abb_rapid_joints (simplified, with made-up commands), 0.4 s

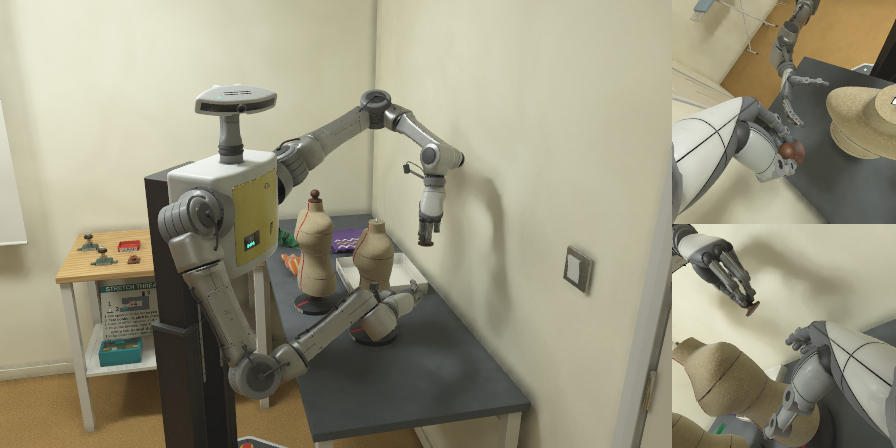R joints 26 12 -48 105 79 -39 39, 433 220 233, -62 78 -13, 78 62 0, 104, tips 8 -18 129, 25 121 130, 6 121 131, -11 121 127. L joints 107 86 -116 106 -58 59 128, 501 332 371, -9 34 -94, -21 91 35, 23, tips 15 -28 134, 26 -66 135, 6 -68 135, -11 -46 60. Torso joints 804. Base. Camera 893 -1259 985, -37 86 -34, 92 39 0
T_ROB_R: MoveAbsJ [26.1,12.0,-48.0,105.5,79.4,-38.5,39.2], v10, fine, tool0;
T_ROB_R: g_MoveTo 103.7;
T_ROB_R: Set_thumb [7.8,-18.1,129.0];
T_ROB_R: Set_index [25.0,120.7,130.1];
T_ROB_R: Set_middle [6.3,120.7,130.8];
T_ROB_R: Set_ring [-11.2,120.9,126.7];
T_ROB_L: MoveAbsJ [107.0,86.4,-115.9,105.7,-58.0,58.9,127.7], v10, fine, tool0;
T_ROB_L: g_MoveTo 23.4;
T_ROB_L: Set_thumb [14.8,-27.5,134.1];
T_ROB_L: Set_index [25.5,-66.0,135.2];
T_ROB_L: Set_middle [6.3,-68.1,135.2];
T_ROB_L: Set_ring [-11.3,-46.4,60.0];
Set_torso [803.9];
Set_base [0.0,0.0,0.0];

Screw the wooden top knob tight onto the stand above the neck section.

T_ROB_R: MoveAbsJ [23.8,4.9,-54.9,99.1,78.2,-32.3,35.2], v300, fine, tool0;
T_ROB_R: Set_thumb [7.7,-18.7,128.4];
T_ROB_R: Set_index [25.0,119.9,130.9];
T_ROB_R: Set_middle [6.3,121.2,131.0];
T_ROB_R: Set_ring [-11.3,120.9,127.3];
T_ROB_L: MoveAbsJ [115.9,96.0,-114.6,114.7,-60.0,66.3,139.5], v300, fine, tool0;
T_ROB_L: g_MoveTo 8.6;
T_ROB_L: Set_thumb [11.8,-41.6,131.0];
T_ROB_L: Set_index [24.3,-59.8,133.1];
T_ROB_L: Set_middle [6.2,-62.0,133.1];
T_ROB_L: Set_ring [-11.2,-46.4,59.9];
Set_base [0.1,0.0,0.0];
